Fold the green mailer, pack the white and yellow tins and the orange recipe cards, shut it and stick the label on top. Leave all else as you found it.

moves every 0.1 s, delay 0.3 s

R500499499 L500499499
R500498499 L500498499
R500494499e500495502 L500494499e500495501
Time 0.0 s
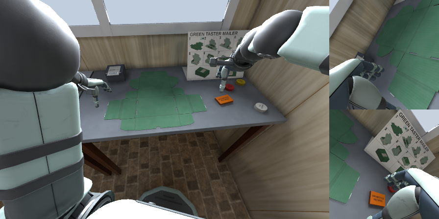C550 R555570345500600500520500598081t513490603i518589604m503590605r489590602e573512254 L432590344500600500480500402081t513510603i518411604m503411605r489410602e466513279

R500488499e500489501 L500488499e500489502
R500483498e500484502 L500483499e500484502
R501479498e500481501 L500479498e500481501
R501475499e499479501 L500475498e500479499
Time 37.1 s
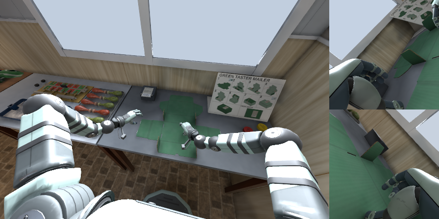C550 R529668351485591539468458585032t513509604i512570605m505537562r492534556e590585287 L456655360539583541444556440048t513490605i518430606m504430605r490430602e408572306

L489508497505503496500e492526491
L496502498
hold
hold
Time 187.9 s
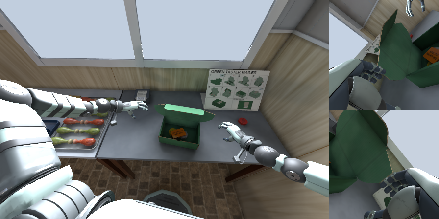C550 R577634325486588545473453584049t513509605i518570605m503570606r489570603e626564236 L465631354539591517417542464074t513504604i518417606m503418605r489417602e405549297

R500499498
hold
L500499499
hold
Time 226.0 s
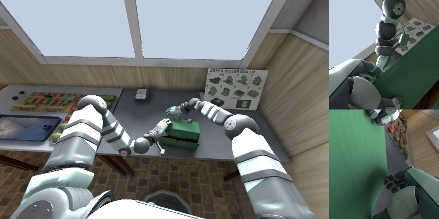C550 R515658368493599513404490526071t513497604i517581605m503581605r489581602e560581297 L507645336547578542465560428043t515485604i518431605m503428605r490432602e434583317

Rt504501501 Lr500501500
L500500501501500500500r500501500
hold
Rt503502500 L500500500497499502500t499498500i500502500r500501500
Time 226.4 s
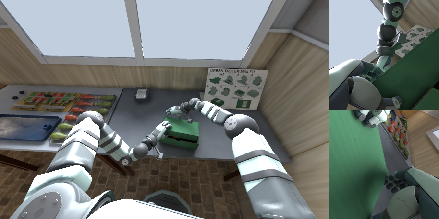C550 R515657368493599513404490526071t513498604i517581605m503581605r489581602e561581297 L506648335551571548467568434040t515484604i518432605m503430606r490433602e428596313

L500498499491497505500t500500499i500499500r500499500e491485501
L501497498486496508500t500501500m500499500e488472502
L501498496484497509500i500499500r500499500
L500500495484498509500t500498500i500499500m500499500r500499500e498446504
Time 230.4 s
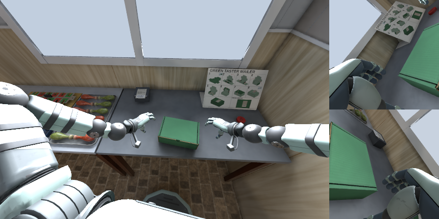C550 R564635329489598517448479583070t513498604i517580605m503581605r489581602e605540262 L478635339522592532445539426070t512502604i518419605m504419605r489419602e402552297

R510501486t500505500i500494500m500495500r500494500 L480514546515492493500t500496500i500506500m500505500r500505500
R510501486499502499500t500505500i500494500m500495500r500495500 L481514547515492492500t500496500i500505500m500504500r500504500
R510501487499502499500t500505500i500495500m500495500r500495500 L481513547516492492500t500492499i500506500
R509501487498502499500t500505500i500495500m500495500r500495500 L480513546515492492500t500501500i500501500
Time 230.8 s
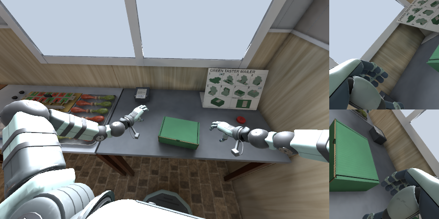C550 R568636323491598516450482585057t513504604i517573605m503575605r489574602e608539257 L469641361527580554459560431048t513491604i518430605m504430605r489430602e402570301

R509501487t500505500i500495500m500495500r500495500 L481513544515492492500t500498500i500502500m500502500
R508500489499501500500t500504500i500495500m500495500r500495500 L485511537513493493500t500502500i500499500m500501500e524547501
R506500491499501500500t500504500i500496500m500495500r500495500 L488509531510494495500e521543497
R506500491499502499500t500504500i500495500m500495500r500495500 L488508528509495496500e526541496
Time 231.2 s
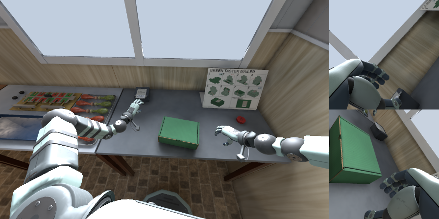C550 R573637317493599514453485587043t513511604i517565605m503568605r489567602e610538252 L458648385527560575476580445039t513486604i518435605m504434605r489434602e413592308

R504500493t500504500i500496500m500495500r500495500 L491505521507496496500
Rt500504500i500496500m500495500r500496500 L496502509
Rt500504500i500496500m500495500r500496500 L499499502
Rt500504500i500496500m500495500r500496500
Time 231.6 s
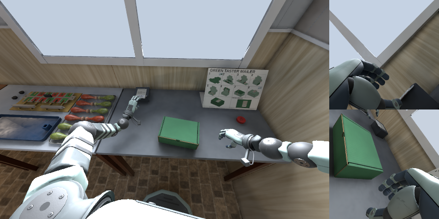C550 R576637314493599513454486588034t513515604i517561605m503563605r489561602e611537249 L453651398525547585485588456039t513486604i518435605m504435605r489434602e420606306

Rt500504500i500496500m500495500r500496500
Rt500504500i500496500m500495500r500496500
Rt500505500i501496500m500495500r500496500
R500500500t500505500i501496500m500495500r500496500
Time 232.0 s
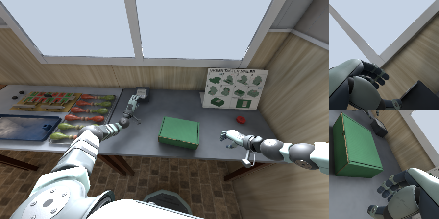C550 R576637313494599512454486588024t513519604i517556605m503557605r489556602e611537249 L452652400524544587488590458039t513487604i518435605m504435605r489434602e424610306

Rt499505500i500495500m500495500r500496500 L500499499
Rt499505500r500496500
Rt500505500
Rt500501500
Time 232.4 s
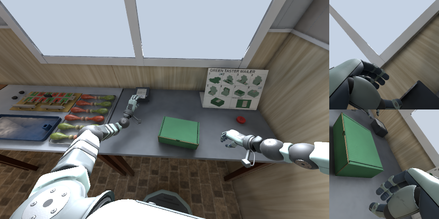C550 R576637313494599512454486588013t513525605i518550605m503550605r489551602e611537249 L452652400524544587488590458039t513487604i518435605m504435605r489434602e424610306

Rt501508498i500495499m500497499
R501500498t500501500i501500500m500499500 L502499497 B501501500
R504500496t501508498i500497499m500498499 L504499495 B502504500
R506499494t500499501i500502501m500501501 L505499494 B504506500
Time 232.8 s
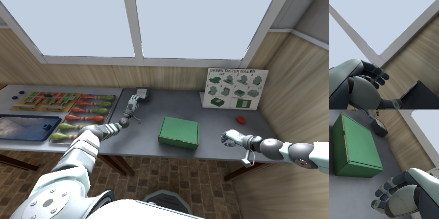C550 R576637313494599512454486588006t513529605i517547605m503547605r489548602e611537249 L452652401524544587488590458039t513487604i518435605m504435605r489434602e424610306

R506499492m500501500 L505500493 B505508500
R507499491t499497501 L507499492 B506510500
R509499490 L509499490 B507512500
R509499490 L510499489 B507512500
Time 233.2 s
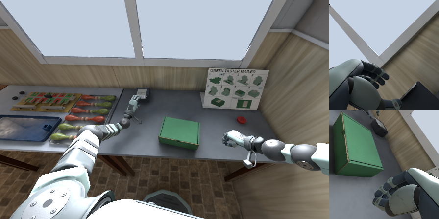C550 R577638312494599512454486588000t513534604i518545605m503546605r489547602e611537248 L454652399524544587488590458039t513487604i518435605m504435605r489434602e423609306

R509500490 L509499490 B507512500
R510499489 L510499490 B507512500
R509499490 L509498490 B507511500
R507499492 L508499492 B506509500
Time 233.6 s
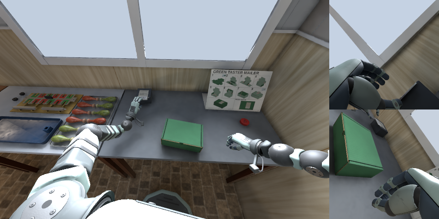C550 R582637308494599512454486588003t513532605i518547606m503547605r489547602e613537242 L459652395524544587488590458039t513487604i518435605m504435605r489434602e423608307

R506500493 L506499493 B504507500
R505500495 L505499495 B503505500
R503499496 L503498496
hold
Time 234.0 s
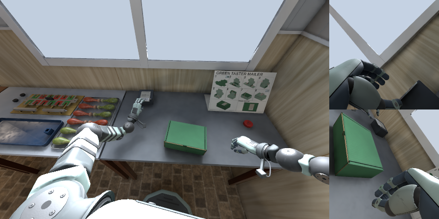C550 R586637305494599512454486588003t512532605i518547606m503547605r489547602e614537239 L462652392524544587488590458039t513487604i518435605m504435605r489434602e424607307

hold
hold
hold
hold
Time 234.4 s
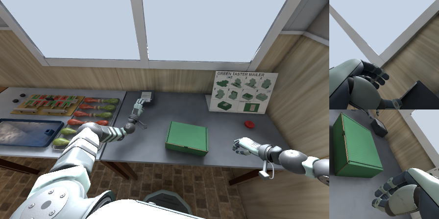C550 R587637304494599512454486588003t512532605i518547606m503547605r489547602e615537237 L463652391524544587488590458039t513487604i518435605m504435605r489434602e424607307

Lt500498500i500502500m500502500r500502500
R498499499 L498500502t500495500i500505500m500505500r500505500
L498506514m500505500
L499512526t500496500i500505500m500505500r500505500
L499512527t500497500i500501500m500501500
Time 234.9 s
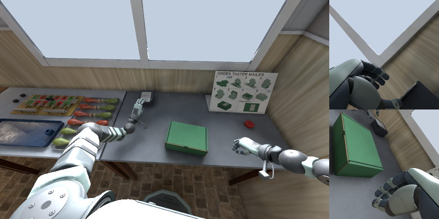C550 R587637304494599512454486588003t512532605i518547606m503547605r489547602e614537238 L463652391524544587488590458038t513486604i518435605m504436605r489435602e424607307

L498508523t501485497i500508499m500504499
R500499499 L498504518t500499500i500501500m500501500
L499502514t500494499i500505499m500503499
L499499508t499506501i500497500m500499500
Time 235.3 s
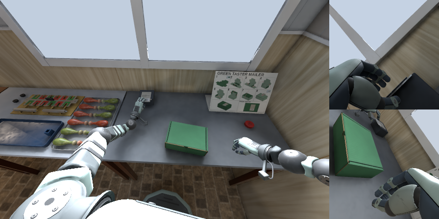C550 R586637304494599512454486588003t512532605i518547606m503547605r489547602e614537238 L463657401525544587488590458028t513481604i518440605m504441605r489440602e431614306

L500497502t500504501
Li500497501
hold
hold
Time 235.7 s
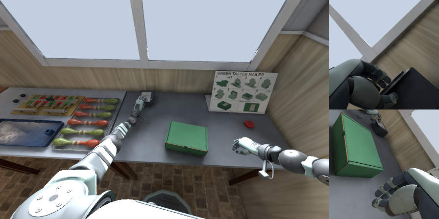C550 R586637304494599512454486588003t512532605i518547606m503547605r489547602e614537238 L462658407525544586488590458021t513477604i518443605m504442605r489441602e441623302

hold
L499497498
L498497497
hold
hold
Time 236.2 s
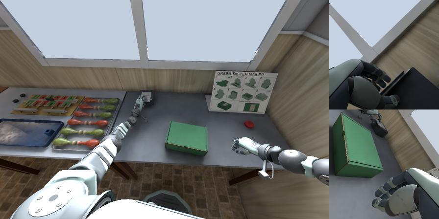C550 R586637304494599512454486588003t512532605i518547606m503547605r489547602e614537238 L462658407524544587488590458026t513480604i518441605m504441605r489441602e441623302

hold
Lt500498500i500502500m500501500r500502500
Lt500495500i500505500m500504500r500505500
Li500505500
Lt500495500i500506500m500504500r500505500
Lt500496500i500506500m500504500r500505500
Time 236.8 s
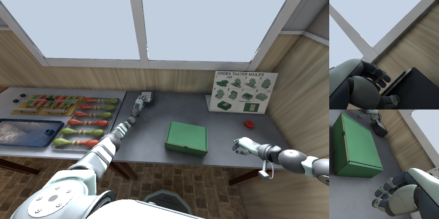C550 R586637304494599512454486588003t512532605i518547606m503547605r489547602e614537238 L462657407524544587488590458025t513480604i518441605m504441605r489441602e440622302

Lt500496500i500506500m500504500r500505500
Lt500496500i500506500m500504500r500505500
Lt500496500i500506500m500504500r500505500
Lt500496500i500501499m500504500r500505500
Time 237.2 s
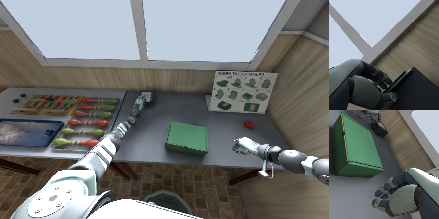C550 R586637304494599512454486588003t512532605i518547606m503547605r489547602e614537238 L462657407524544587488590458014t513474604i518448606m504446605r489447602e440622302

Lt500496500m500504500r500505500
Lt500496500m500504500r500505500
Lt499495500m499500500r500500499
Lt500498499m500500499r500502499
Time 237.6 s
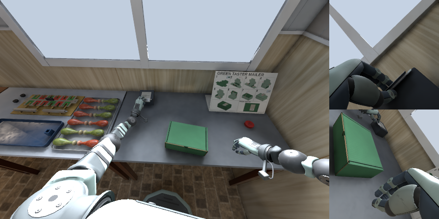C550 R586637304494599512454486588003t512532605i518547606m503547605r489547602e614537238 L462657407524543587488590458005t513469605i518453606m504451605r489453602e440622303

L499495495t500493497i499503499m500502499r501503499
L499486490t501489495i499507498m500505498r501503499
L500474485t502488495i499507498r501503499
L499465483r500503499
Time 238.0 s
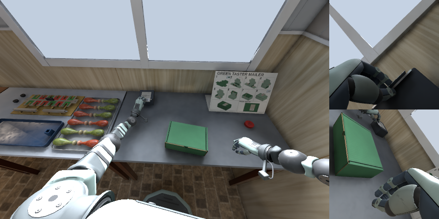C550 R586637304494599513454486588003t512532605i518547606m503547605r489547602e614537238 L462657407524543587488590458002t513466605i518452605m503452605r489454602e440622303

L499459484i500507498r500501499
L500452489t501491497r500501500
L501458494i500508497m501503499
L501478497m501504499
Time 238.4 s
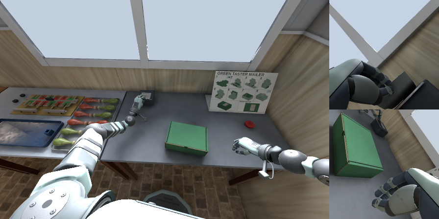C550 R586637304494599512454486588003t512532605i518547606m503547605r489547602e614537237 L462648402524544587488590458000t513462603i517453605m503454605r490457602e426607308

hold
hold
hold
Lt500490496m500504498r500501500
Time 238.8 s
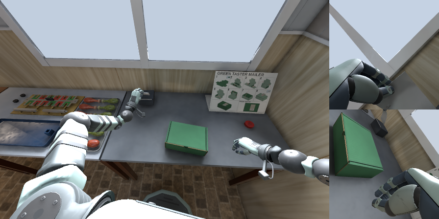C550 R586637304494599512454486588003t512532605i518547606m503547605r489547602e614537238 L462632399524544587488590458000t513462603i517454605m504454605r490458602e417592310

hold
L501500500
L501501500
hold
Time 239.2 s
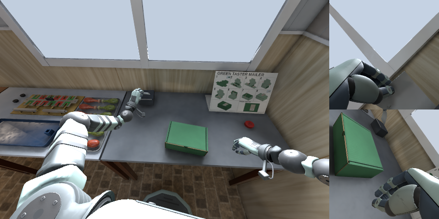C550 R586637304494599512454486588003t512532605i518547606m503547605r489547602e614537238 L462632399524544587488590458000t513463603i517454605m504454605r490458602e417592310

hold
hold
B499498503
B495491512
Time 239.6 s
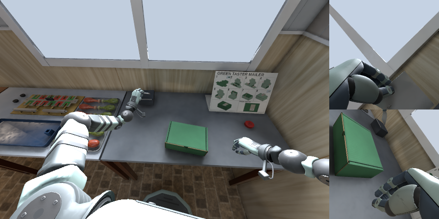C550 R586637304494599512454486588003t512532605i518547606m503547605r489547602e614537238 L462633399524544587488590458000t513463603i517454605m504454605r490459602e417593310

B490481527
B485471541
B480462552
B477455561
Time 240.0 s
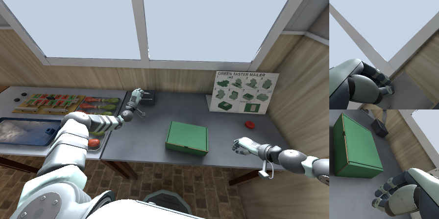C550 R587637303494599512454486588003t512532605i518547606m503547605r489547602e615537237 L463633399524544586488590458000t513463603i517454605m504454605r490459602e418593309

B475450569
B475449572
B475449571
B477452566
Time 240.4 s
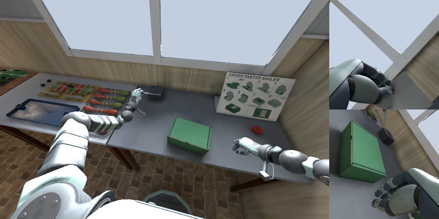C550 R587637303494599513454486588003t512532605i518547606m503547605r489547602e615537237 L463633399524544587488590458000t513463603i517454605m504454605r490459602e418593309

Lt499491496r500501500 B479457559
B482465550
B487475536
B492484522
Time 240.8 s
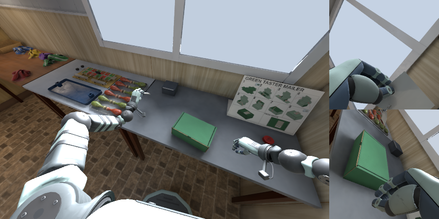C549 R586637304494599512454486588003t512532605i518547606m503547605r489547602e616537239 L462633400524544587488590458000t513463603i517454605m504454605r490459602e417593307

B497494509
hold
hold
hold
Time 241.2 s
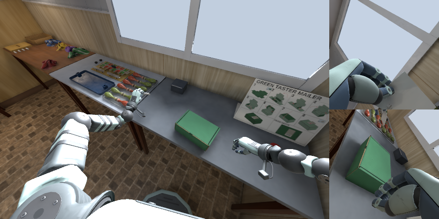C549 R586637304494599513454486588003t512532605i518547606m503547605r489547602e613537239 L462633400524544587488590458000t513463603i517454605m504454605r490460602e416593311

hold
hold
hold
hold
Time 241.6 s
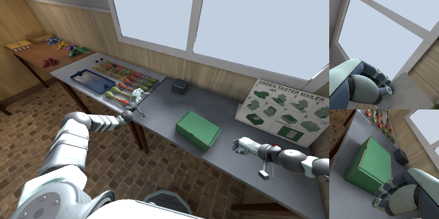C550 R587637304494599512454486588003t512532605i518547606m503547605r489547602e615537237 L462633399524544586488590458000t513463603i517454605m504454605r490460602e418593309

L502499497500501500500
L518499487500504500500
L535498476501508499500
L544497470501510499500
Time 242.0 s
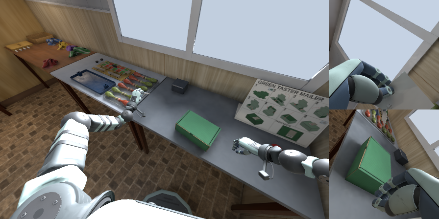C550 R586637304494599512454486588003t512532605i518547606m503547605r489547602e614537238 L462633399524544587488590458000t513463603i517454605m504454605r490460602e417593310

L545497470501510500500
L545498471501511499500
L544499471501511499500e512509503
L543499471501510499500e506515498
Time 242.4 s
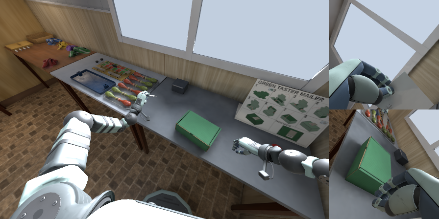C550 R586637304494599512454486588003t512532605i518547606m503547605r489547602e614537238 L475632391533543584485590460000t513463603i517454605m504454605r490460602e420592311

L543497471501510499500t499492497m500505497r500501500e508515499
L543497471502511499500e513511501
L543498471501511500500e514512501
L544498471501510500500e516511501
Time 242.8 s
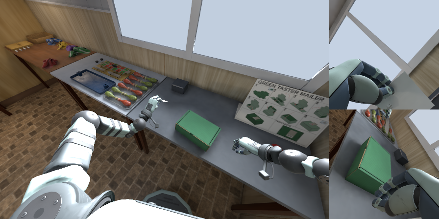C550 R586637304494599512454486588003t512532605i518547606m503547605r489547602e614537238 L495632378546542578480591464000t513463603i517454605m504454605r490460602e424595312

L544498471501510499500
L544498471501511499500
L543499471501511499500
L543499471501510499500
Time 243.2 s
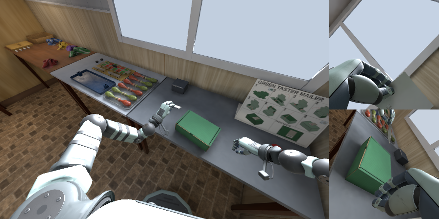C550 R586637304494599512454486588003t512532605i518547606m503547605r489547602e614537238 L518631364560540570474592469000t512463604i517454605m503455604r490460602e433601313

L543498471501510499500
L543497472501510499500
L540498473501510500500
L524499483500506500500
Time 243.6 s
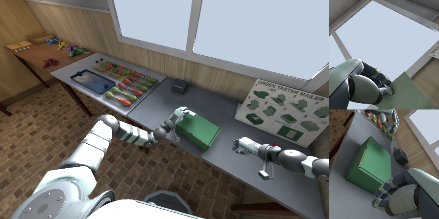C550 R586637304494599512454486588003t512532605i518547606m503547605r489547602e614537238 L536631353569538561472592474000t512463604i517454605m503455604r490460602e442603314

hold
hold
hold
hold
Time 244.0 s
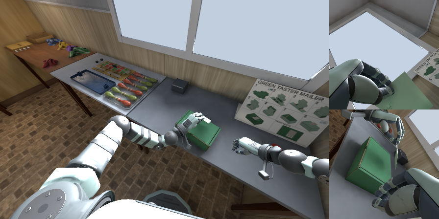C550 R586637304494599512454486588003t512532605i518547606m503547605r489547602e614537238 L552630343577538552469593479000t512463604i517454605m503455604r490460602e452604314

hold
hold
hold
hold
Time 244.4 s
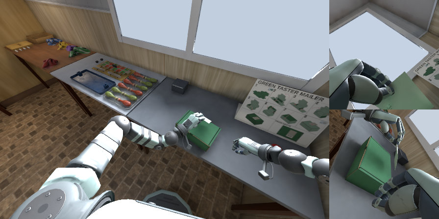C550 R586637304494599512454486588003t512532605i518547606m503547605r489547602e614537238 L552630343577538552469593479000t512463604i517454605m503455604r490460602e453604314

R496500516499507500500 L498506498
R493501532497513501500 L498514497
R491501539496515502500 L498518497e502516493
R491501540497515502500 L497519497500501500500
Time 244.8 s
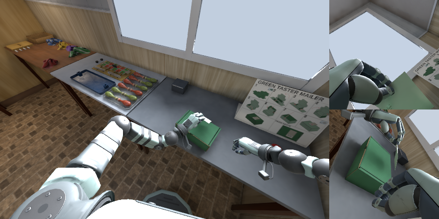C550 R586637305494599512456486589003t512531605i518547606m503547605r489547602e614537238 L552630343577537552469593479000t512463604i517454605m503455604r490460602e452604314

R491501539498515501500 L496518497
R489501539498515501500 L497516495
R485503539498512501500 L496516494
R480505539499509501500 L495516494
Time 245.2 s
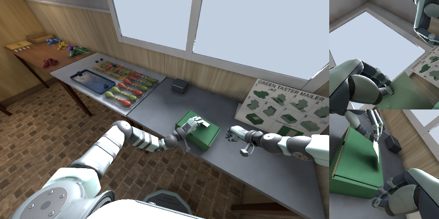C550 R582638324493599508480491597003t512531605i518547606m503547605r489547602e607537256 L551639341577538551469593479000t512463604i517454605m503455604r490460602e454611310

R476507538 L495517495
R474509535500502500500 L495516495
R471512528 L496509496
R470514520
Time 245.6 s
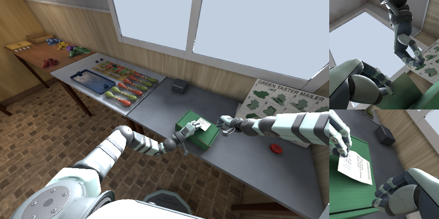C550 R576640339493600507493493599003t512532605i518547606m503547605r489547602e598538268 L550646339577538551469593479000t512463604i517454605m503455604r490460602e454614308

R476515513
R484516507
R492515503
R498513500
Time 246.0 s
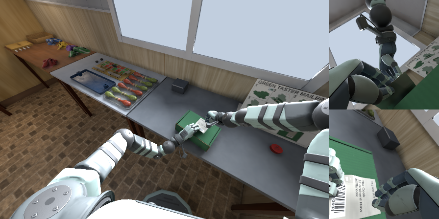C550 R564646351493600506494493600003t512532605i518547606m503547605r489547602e588544280 L549649338577537551469593479000t512463604i517454605m503455604r490460602e455618306

R500507499
Li500508497m501503499
R500504498
hold
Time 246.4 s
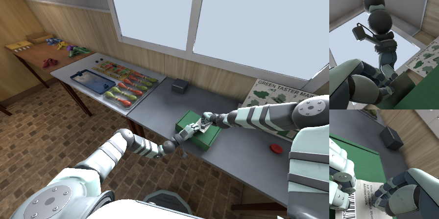C550 R560652353493599507494493600002t512533604i518547606m503547605r489547602e584550285 L549649338577538551469593479000t512463604i517454605m503455604r490460602e455618306

R500502498t501497501
R500498498
R500494497t501496501
R498493496 L497499498500502500500
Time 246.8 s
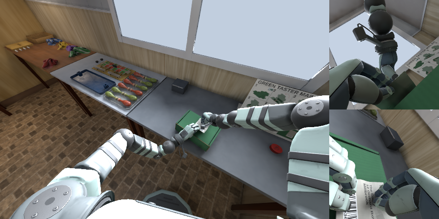C550 R561652353493599507494493600001t512534604i518547606m503547605r489547602e584550285 L549649339577537551469593479000t513463604i518454605m504455605r490460602e455618307

R497495495t500499500 L494499496501504500500
R496497496500499500500t500501500 L493499496501505500500
R496500496 L494499497500505500500
R497505497 L496499498500504500500
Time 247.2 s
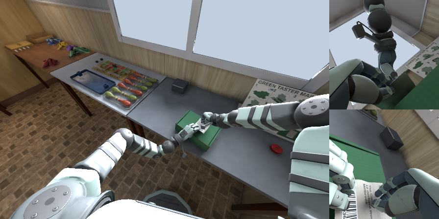C550 R560650352493600506494493600004t513530605i518547606m503547605r489547602e584549284 L548649338578538550468593480000t513464604i518454605m504455605r490460602e454617306

R499509498
R500507499
hold
hold
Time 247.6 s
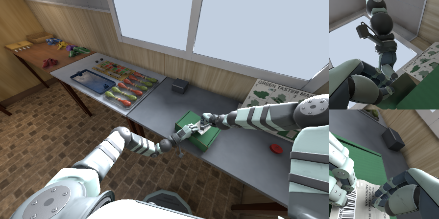C550 R559652351493600506493493600003t513532605i518547606m503547605r489547602e584549285 L547649337581537545467593482000t513464604i518455605m504455605r490460602e452616308

hold
hold
Rt500497501 L501500499
Rm500501501
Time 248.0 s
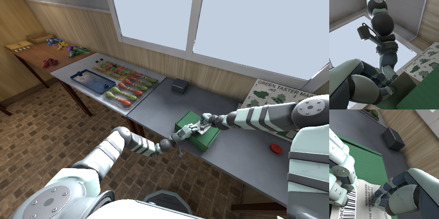C550 R559652351492599507493493600001t513533604i518547606m503547605r489547602e584550285 L547649337581537545467593482000t513464604i518455605m504455605r490460602e452616308

hold
hold
Rt500497501 L500498499t500495498i499504498m500502499
R500505498t500496501 L500497499t499500500i500501500m500500501
